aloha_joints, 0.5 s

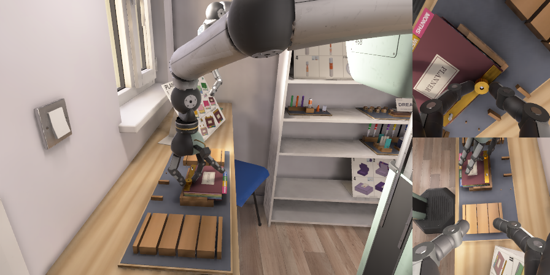R joints 102 62 -104 98 -62 32 133, 541 -245 263, 1 58 -82, 100 0 1, 31, tips 0 -25 145, 23 100 132, 0 24 147, -23 102 129. L joints 85 9 -106 72 -72 0 9, 568 33 73, 0 0 -100, 82 57 0, 18, tips 0 19 145, 23 -99 132, 0 -16 147, -23 -102 129. Torso joints 859. Base. Camera 473 642 455, 7 -92 -38, -100 -7 0
[1.476, 0.157, -1.856, 1.255, -1.249, 0.000, 0.152, 0.14, 0.000, 0.019, 0.145, 0.023, -0.099, 0.132, 0.000, -0.016, 0.147, -0.023, -0.102, 0.129, 1.776, 1.078, -1.816, 1.708, -1.077, 0.562, 2.326, 0.25, 0.000, -0.025, 0.145, 0.023, 0.100, 0.132, 0.000, 0.024, 0.147, -0.023, 0.102, 0.129, 0.859, 0.000, 0.000, 0.000]

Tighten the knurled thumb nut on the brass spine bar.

[1.481, 0.154, -1.865, 1.253, -1.245, 0.008, 0.112, 0.00, 0.000, -0.012, 0.128, 0.023, -0.093, 0.137, 0.000, 0.028, 0.117, -0.023, -0.095, 0.136, 1.776, 1.079, -1.816, 1.709, -1.077, 0.562, 2.326, 0.25, 0.000, -0.025, 0.145, 0.023, 0.104, 0.128, 0.000, 0.024, 0.147, -0.023, 0.102, 0.129, 0.859, 0.000, 0.000, 0.000]
